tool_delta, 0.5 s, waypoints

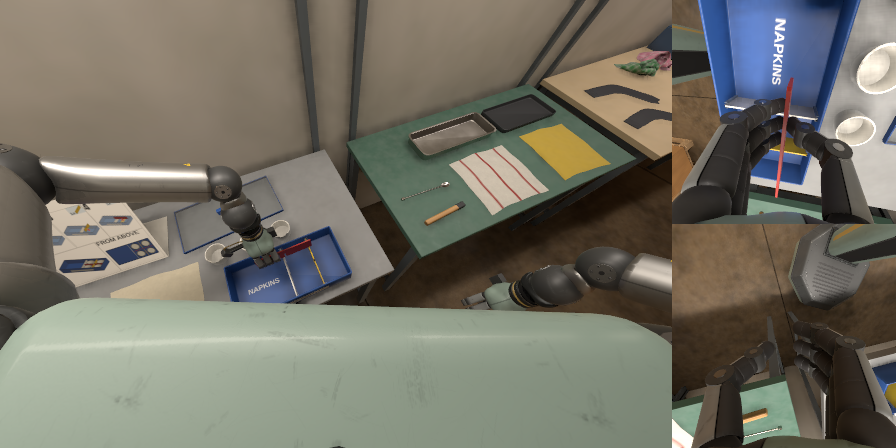R 402 683 97, -14 99 -4, -94 -15 -30, 21, tips 0 -20 144, 23 19 146, 0 19 146, -23 19 147. L -214 681 247, 5 99 -11, -43 12 90, 0, tips 0 10 144, 23 -5 146, 0 -5 146, -23 -6 146. Base. Camera 823, 0 88 47, 100 0 0

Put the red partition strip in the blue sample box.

R500502499500500500501t500500500i500499500m500500500r500500500 L502500500500500500500t500472483i500516492m500519490r500517491 B503421489
